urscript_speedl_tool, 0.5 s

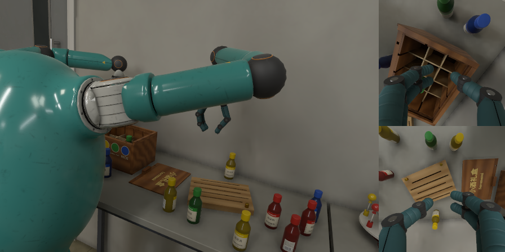R 108 269 886, 0 100 0, -91 0 41, 28, tips 0 -23 145, 12 22 146, -12 22 147. L -290 361 1182, 1 99 -11, 4 11 99, 28, tips 0 23 145, 12 -22 147, -12 -22 147. Base. Camera 541, 4 29 96, 99 -12 0

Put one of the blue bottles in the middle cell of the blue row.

speedl(in_tool([0.000, 0.000, 0.000, 0.00, 0.00, 0.00]), a=5) # right
rq_move(197) # right
set_thumb([0.000, 0.000, 0.000]) # right
set_index([0.000, 0.000, 0.000]) # right
set_middle([0.000, 0.000, 0.000]) # right
speedl(in_tool([0.150, 0.118, -0.019, 0.01, 0.01, 0.22]), a=5) # left
rq_move(198) # left
set_thumb([0.000, 0.000, 0.000]) # left
set_index([0.000, 0.000, 0.000]) # left
set_middle([0.000, 0.000, 0.000]) # left
set_base([0.000, 0.000, 0.000])
